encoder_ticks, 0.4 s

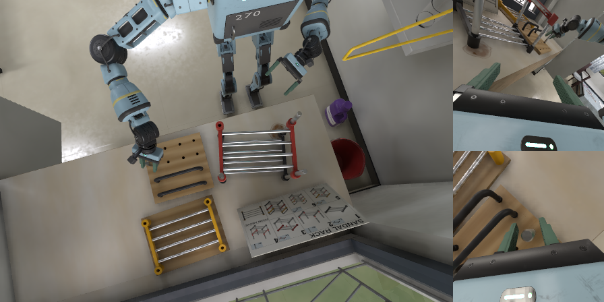R joints 52 71 -55 89 45 -55 61, 511 -568 86, 46 -29 -84, -53 -85 0, 44. L joints -14 21 -18 131 -116 39 -35, 286 52 113, 50 -83 -24, -74 -56 37, 110. Torso joints 490. Base. Camera 698 -269 1190, -16 3 -99, 23 97 -1
2640,2853,1425,3065,2559,1420,2739,44,1890,2283,1844,3542,733,2488,1653,110,490,0,0,2048

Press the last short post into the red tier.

2639,2855,1425,3067,2559,1420,2741,6,1890,2283,1844,3541,733,2487,1653,110,490,0,0,2048
